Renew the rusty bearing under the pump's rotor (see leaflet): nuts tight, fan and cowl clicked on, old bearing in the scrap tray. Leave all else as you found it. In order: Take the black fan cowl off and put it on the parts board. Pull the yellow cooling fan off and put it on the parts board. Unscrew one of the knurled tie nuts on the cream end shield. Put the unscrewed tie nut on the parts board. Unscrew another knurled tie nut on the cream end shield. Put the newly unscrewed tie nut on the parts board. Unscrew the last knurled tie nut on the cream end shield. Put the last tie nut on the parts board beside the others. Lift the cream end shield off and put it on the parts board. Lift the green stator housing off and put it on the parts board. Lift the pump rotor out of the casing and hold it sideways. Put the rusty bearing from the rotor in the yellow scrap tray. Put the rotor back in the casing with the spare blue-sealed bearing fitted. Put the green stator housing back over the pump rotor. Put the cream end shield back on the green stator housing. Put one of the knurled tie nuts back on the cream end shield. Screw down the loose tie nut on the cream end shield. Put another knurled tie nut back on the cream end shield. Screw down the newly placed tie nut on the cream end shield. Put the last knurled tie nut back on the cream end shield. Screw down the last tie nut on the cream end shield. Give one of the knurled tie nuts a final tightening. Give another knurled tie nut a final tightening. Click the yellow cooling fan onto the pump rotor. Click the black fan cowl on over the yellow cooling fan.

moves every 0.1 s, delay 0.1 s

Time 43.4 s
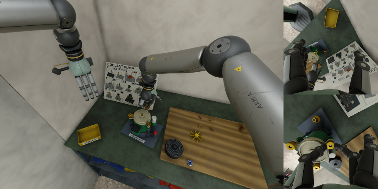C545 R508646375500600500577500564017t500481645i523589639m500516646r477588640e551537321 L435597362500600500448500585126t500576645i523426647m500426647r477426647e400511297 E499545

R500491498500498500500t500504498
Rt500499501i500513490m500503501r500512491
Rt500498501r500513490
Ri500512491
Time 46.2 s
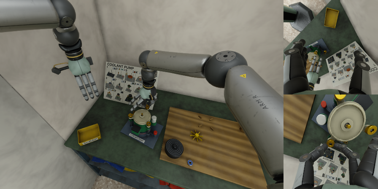C545 R507644374500600500402500481015t500483645i523603629m500516647r477602629e556548322 L435597362500600500448500585126t500576645i523426647m500426647r477426647e400511297 E499545

R501499499500551500500e495503500 Le504502502
R501498499499551500500e495502501
R501499499500551500500e495501500
R502501498500552500500e497501500
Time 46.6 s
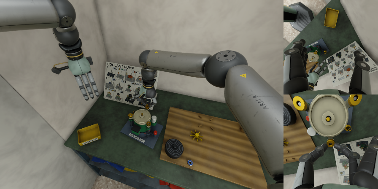C545 R507643374500600500416500554015t500483645i523603629m500516647r477602629e556548322 L435597362500600500448500585126t500576645i523426647m500426647r477426647e400510297 E499545

R501499498500551500500
R501499499500551500500e497504500
R502504498499536500500
R501505499500515500500
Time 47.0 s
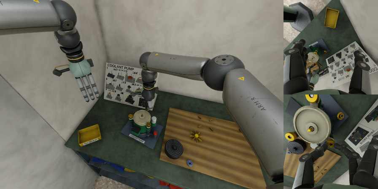C545 R507645374500600500478500597015t500483645i523603629m500516647r477602629e556550323 L435598362500600500448500585126t500576645i523426647m500426647r477426647e400511298 E499545

R501506498500488500500
R501503497500464500500e494494501
R501502498501452500500
R501502498500447500500
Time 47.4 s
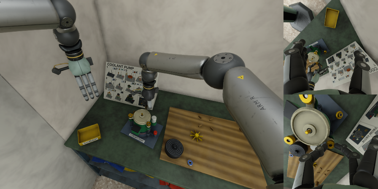C545 R507645375500600500467500595016t500483645i523603629m500517647r477602629e555549323 L435597362500600500448500585126t500576645i523426647m500426647r477426647e400511297 E499545

R500502498500447501500m500499500
R500502497500447501500
R500502497500447501500
R500502497500447500500m500498500
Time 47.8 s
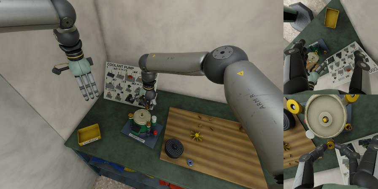C545 R507645374500600500411500545017t500482645i523603629m500517647r477602629e554544322 L435597362500600500448500585126t500576645i523426647m500426647r477426647e400511298 E499545

R501502497501447500500e493496499
R501502497501447501500e497501500
R501502498500447501500e499506501
R501502498500447500500e498508501
